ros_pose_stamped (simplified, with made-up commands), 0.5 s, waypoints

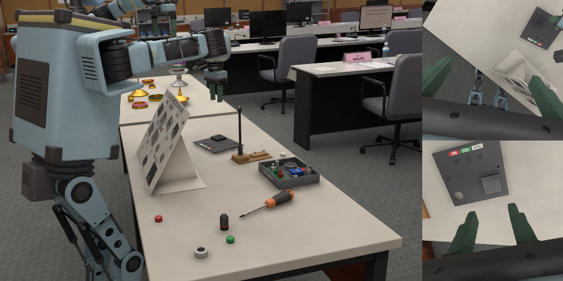R 573 -113 196, 0 0 -100, 21 98 0, 43. L 481 90 465, 0 0 -100, 0 -100 0, 110. Base. Camera -655 -1349 608, 65 68 -33, 71 -70 -4
right_pose: {position: {x: 0.5727, y: -0.1135, z: 0.1955}, orientation: {x: 0.104, y: 0.995, z: 0.001, w: 0.001}}
right_gripper: {position: 0.0434}
left_pose: {position: {x: 0.4809, y: 0.0905, z: 0.4646}, orientation: {x: 1.000, y: 0.001, z: 0.000, w: 0.000}}
left_gripper: {position: 0.1100}
base: {forward: 0.0000, left: 0.0000, turn_left: 0.000}

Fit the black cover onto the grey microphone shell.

right_pose: {position: {x: 0.5740, y: -0.1173, z: 0.0701}, orientation: {x: 0.099, y: 0.995, z: 0.001, w: 0.001}}
right_gripper: {position: 0.0722}
left_pose: {position: {x: 0.4815, y: 0.0905, z: 0.4640}, orientation: {x: 1.000, y: 0.001, z: 0.000, w: 0.000}}
